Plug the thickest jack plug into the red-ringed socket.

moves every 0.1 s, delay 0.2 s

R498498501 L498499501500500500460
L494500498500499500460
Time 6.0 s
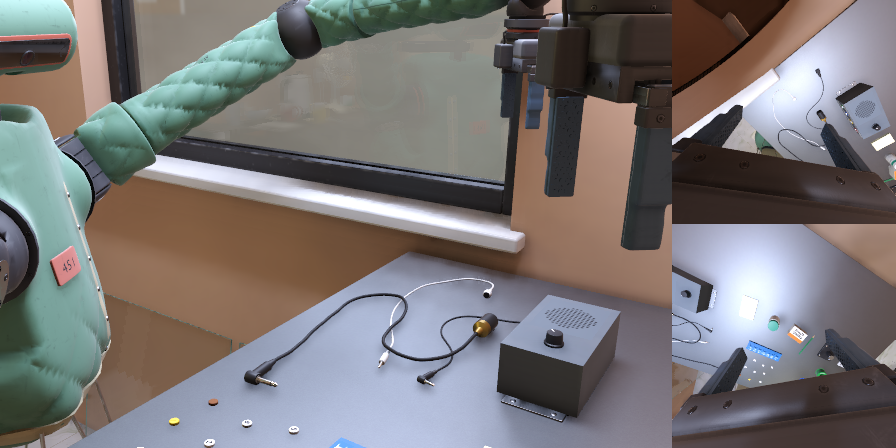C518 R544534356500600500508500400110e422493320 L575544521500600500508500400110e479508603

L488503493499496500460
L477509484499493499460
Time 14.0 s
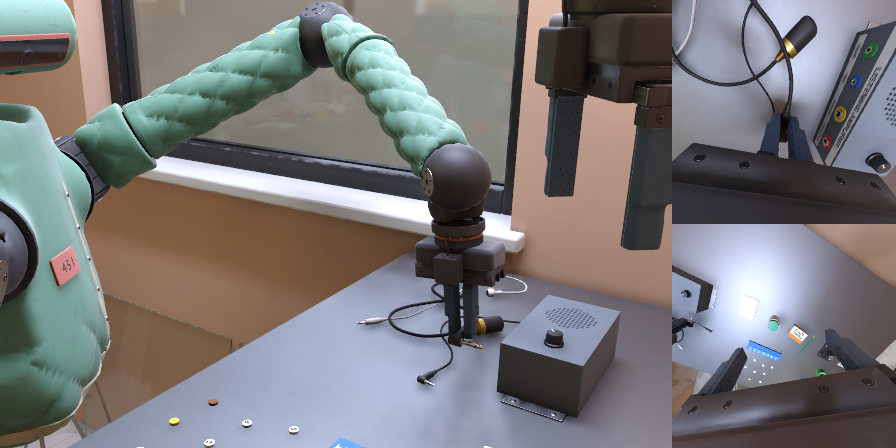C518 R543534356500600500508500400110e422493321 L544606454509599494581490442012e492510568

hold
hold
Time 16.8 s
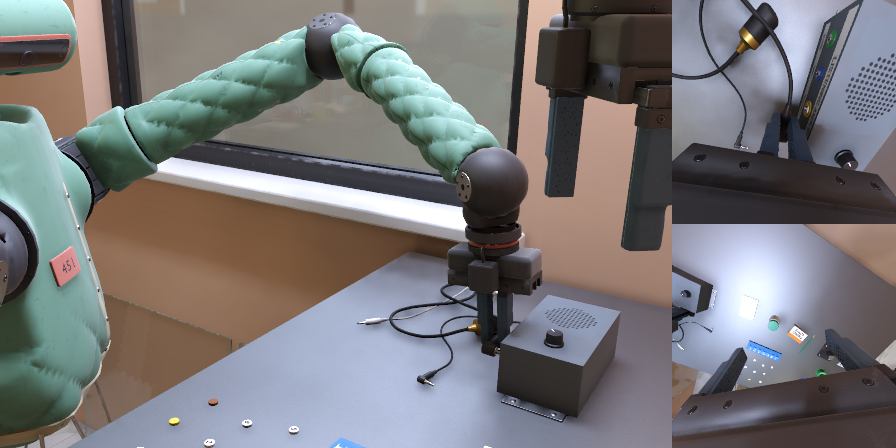C518 R544534356500600500508500400110e422493321 L553606447508600495581490443012e496514560

hold
hold
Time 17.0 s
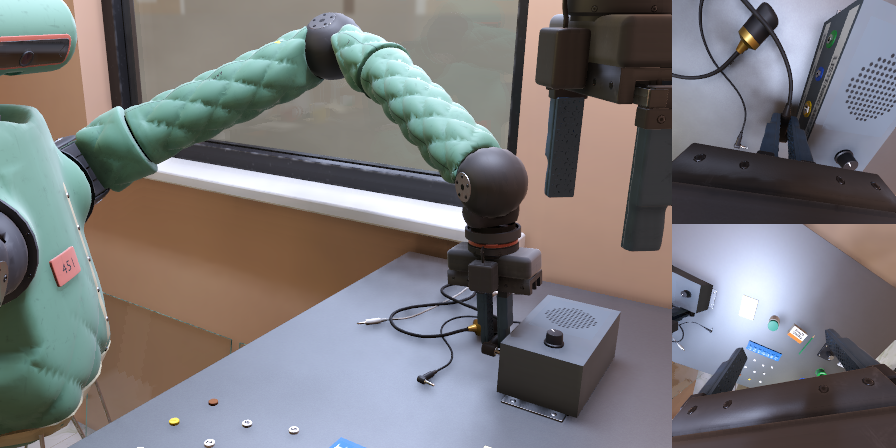C518 R544534356500600500508500400110e422493321 L553606447508600495581490443012e496514561

R498498501
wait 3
L499498501500500500510
L499498501500500500506
hold
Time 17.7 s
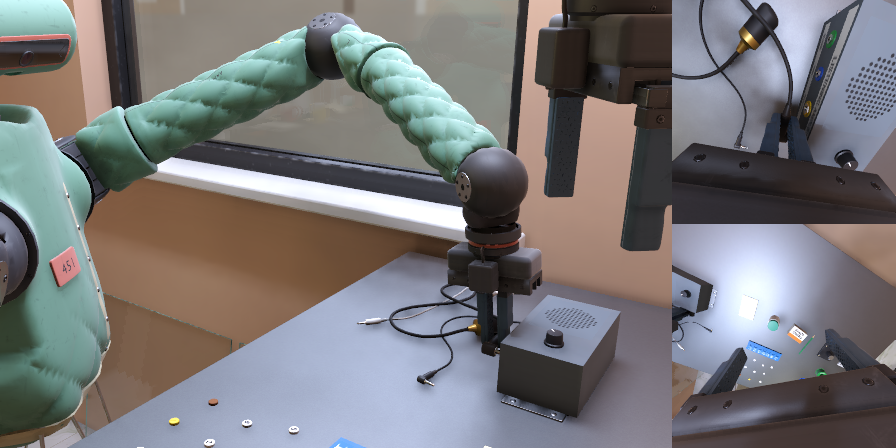C518 R543534356500600500508500400110e422493320 L553606447508600495581490443012e496514561

hold
L498497501
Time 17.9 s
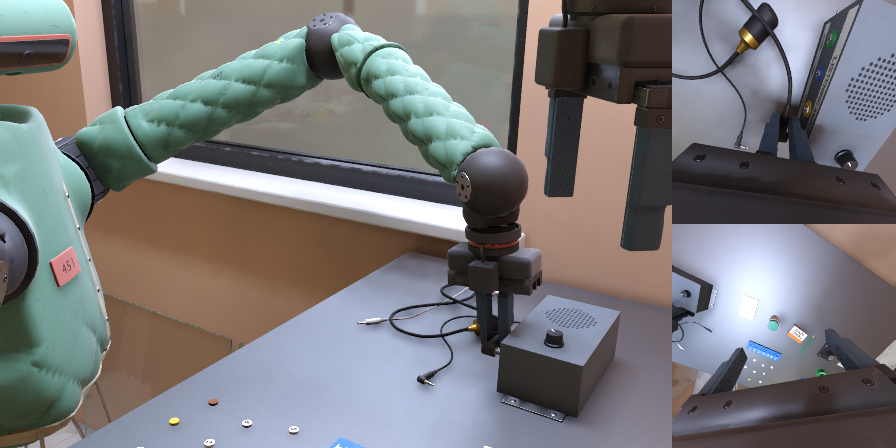C518 R543534356500600500508500400110e422493320 L553606447508600495581490443022e496514561

L497493499
L495489499499500500500
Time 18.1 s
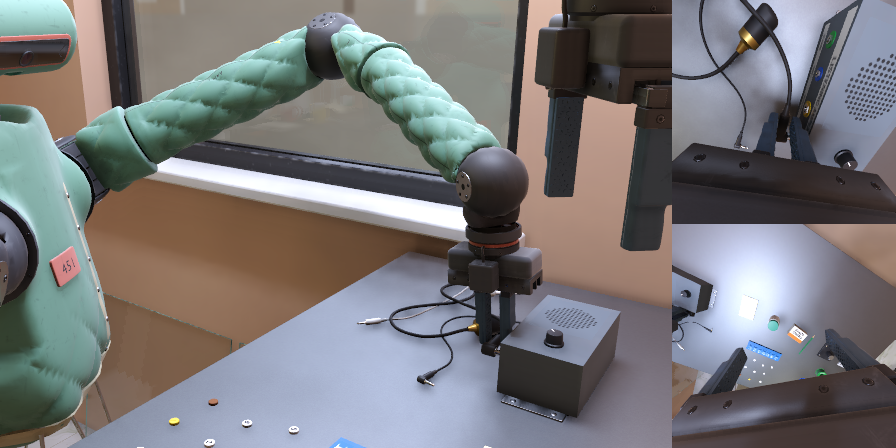C518 R543534356500600500508500400110e422493321 L553606447508600495581490443018e496514561

L491488500
L487490501500500500482
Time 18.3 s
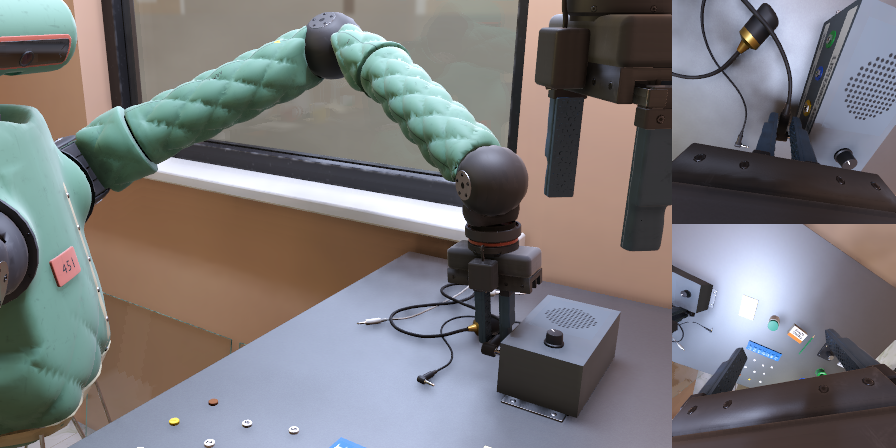C518 R543534356500600500508500400110e422493320 L553605447508600495581490443018e496514561

L483496501
L482502500
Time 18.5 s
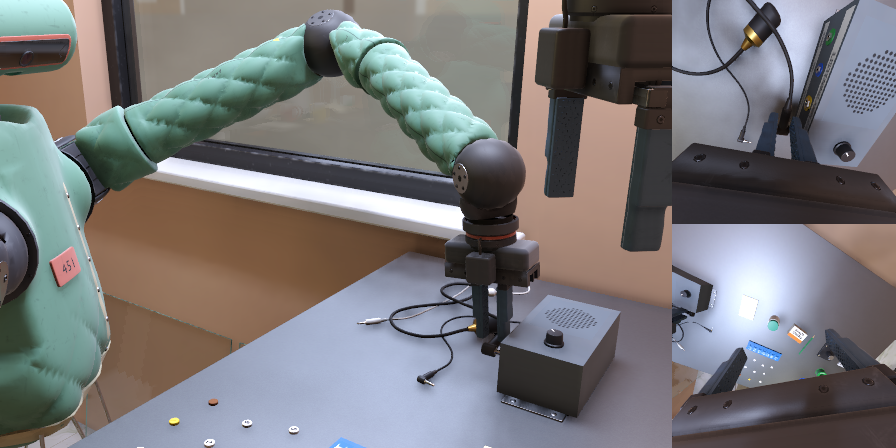C518 R543534356500600500508500400110e422493320 L551603447508599494581490443018e495513562

L486508499e503504494
L493510498
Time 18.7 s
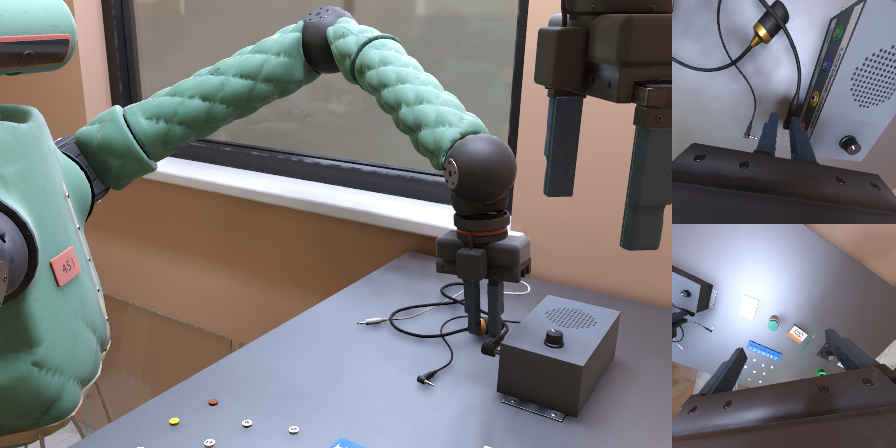C518 R543534356500600500508500400110e422493320 L548602447508600494581490443007e494511562

L500508496
L505504496
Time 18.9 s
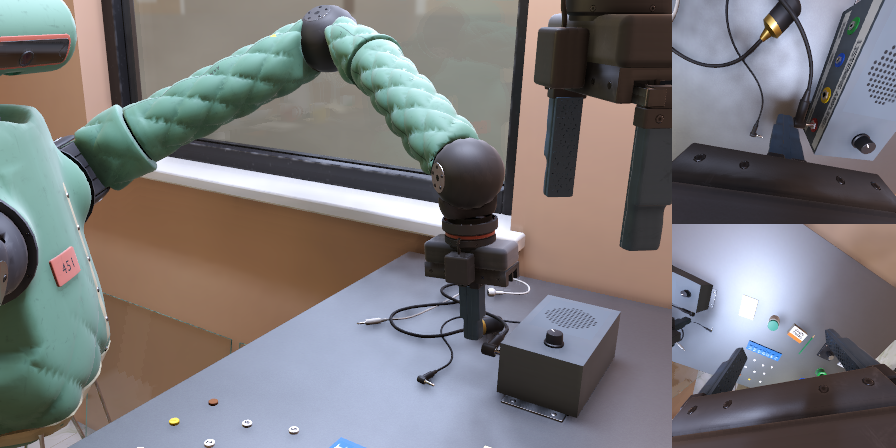C518 R543534356500600500508500400110e422493320 L545604447508600495581490443000e494511562

L507501495
L507499495
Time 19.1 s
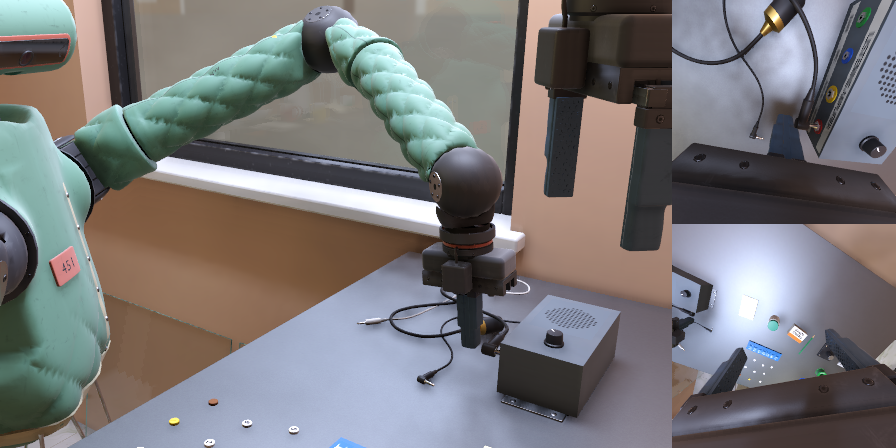C518 R543534356500600500508500400110e422493321 L545606446508600495581490443000e495512561

L509498494
L511499493
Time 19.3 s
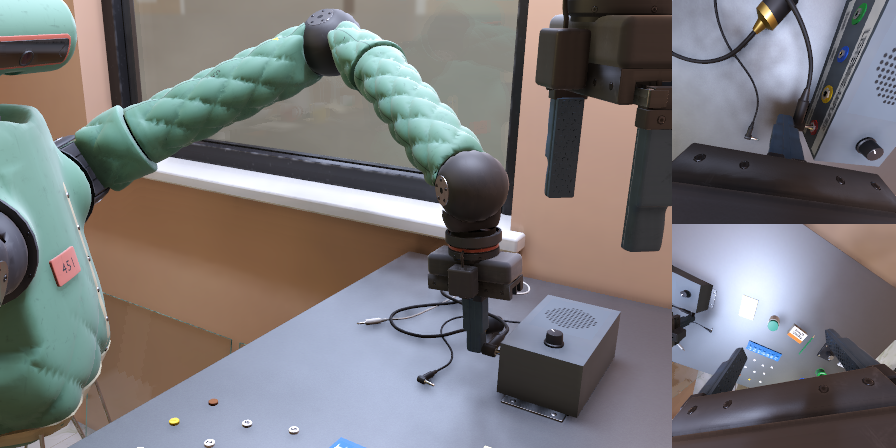C518 R543534356500600500508500400110e422493321 L546607445508600495581491443000e495513560

R500499500 L511499492
R500499501 L509499494
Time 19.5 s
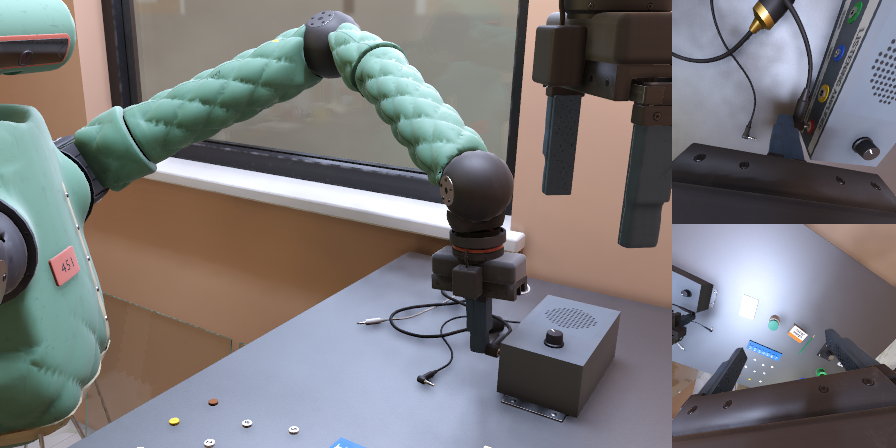C518 R543534356500600500508500400110e422493321 L548606444507600495581491443000e496514558

L508499495
hold
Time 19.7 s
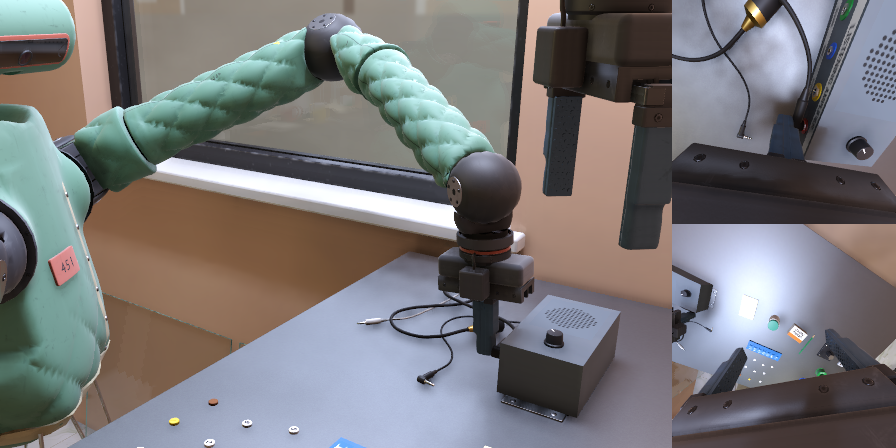C518 R543534356500600500508500400110e422493321 L549607443507600496582492443000e497515557

hold
L502498499
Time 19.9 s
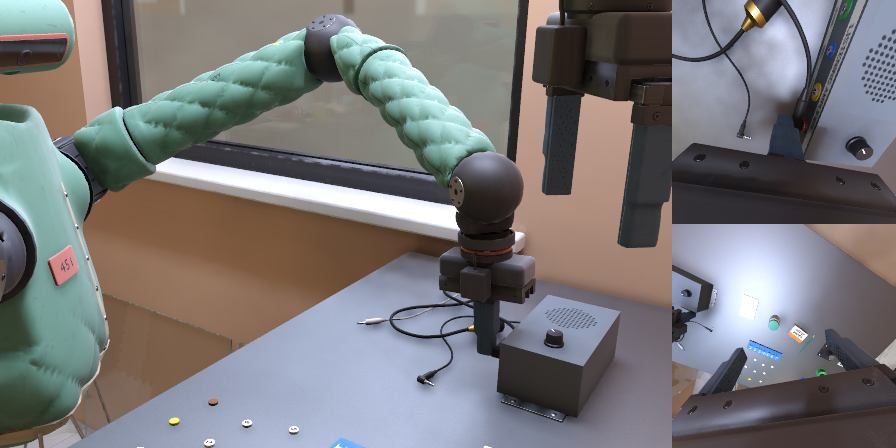C518 R543534356500600500508500400110e422493321 L549606443506600496582493443000e497515556

L495497504497500497528e498497506
L484493514
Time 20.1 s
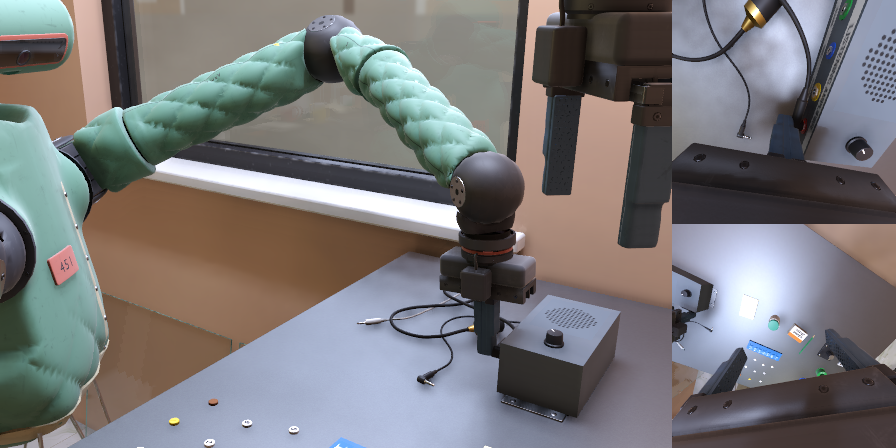C518 R543534356500600500508500400110e422493321 L549606443506600496582493443000e497516556

L472488525
L469481532500504499500
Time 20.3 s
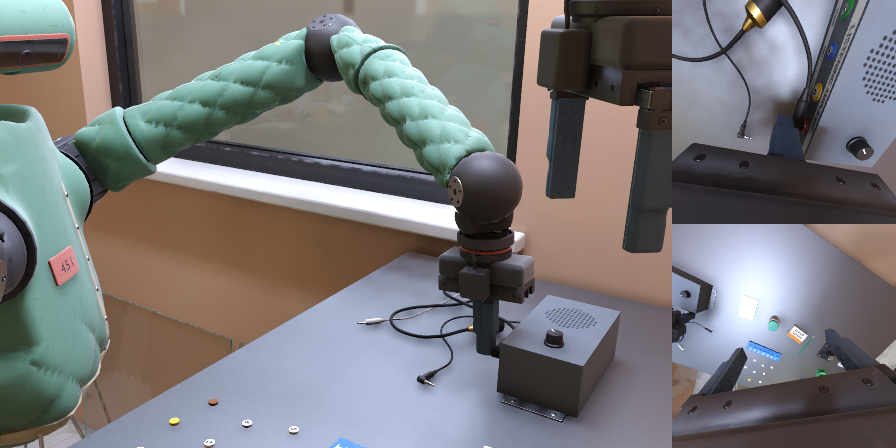C518 R544535356500600500508500400110e422493321 L549607443507600495582492443000e496514557

R496495503 L470479536501508500500e488490533
R498498501 L472484536501512501500e490496533
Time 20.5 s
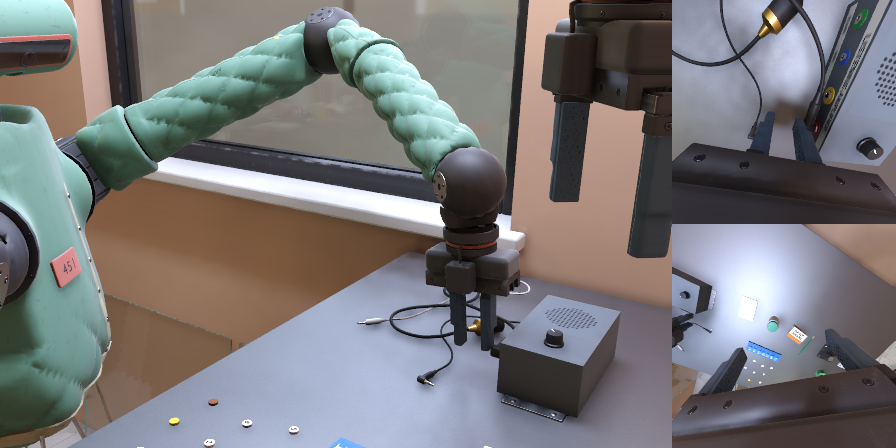C518 R544535355500600500508500400110e422493321 L544605448508600494581490443028e494511564

L472490537501516502500e491502535
L471499536502518502500
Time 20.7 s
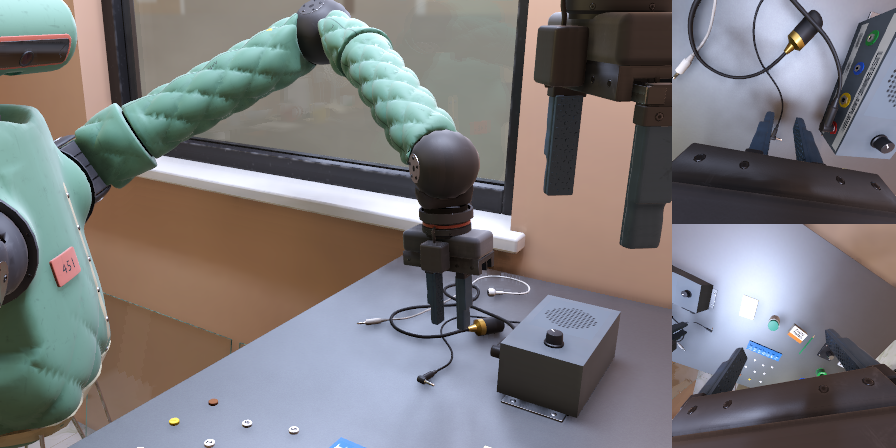C518 R543533356500600500508500400110e422493321 L537601455508600494578490438028e490507572

L470505536502518502500
L471507533502518502500
